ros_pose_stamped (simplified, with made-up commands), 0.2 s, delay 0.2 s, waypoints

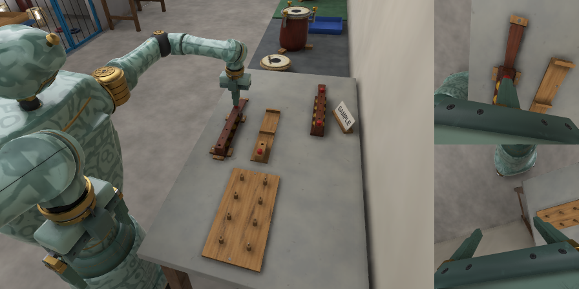R 409 -184 272, 0 0 -100, 0 100 0, 110. L 382 564 77, 0 2 -100, 100 6 0, 0. Base. Camera 706 -316 713, -32 66 -68, 92 37 -7
right_pose: {position: {x: 0.4092, y: -0.1836, z: 0.2723}, orientation: {x: 0.000, y: -1.000, z: -0.001, w: 0.000}}
right_gripper: {position: 0.1100}
left_pose: {position: {x: 0.3823, y: 0.5643, z: 0.0770}, orientation: {x: -0.686, y: -0.728, z: -0.006, w: 0.006}}
left_gripper: {position: 0.0000}
base: {forward: 0.0000, left: 0.0000, turn_left: 0.000}

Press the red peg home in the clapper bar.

right_pose: {position: {x: 0.4108, y: -0.1825, z: 0.2716}, orientation: {x: 0.000, y: -1.000, z: 0.000, w: 0.000}}
left_pose: {position: {x: 0.3820, y: 0.5649, z: 0.0606}, orientation: {x: -0.683, y: -0.730, z: 0.001, w: 0.001}}
base: {forward: -0.0005, left: -0.0008, turn_left: 0.000}
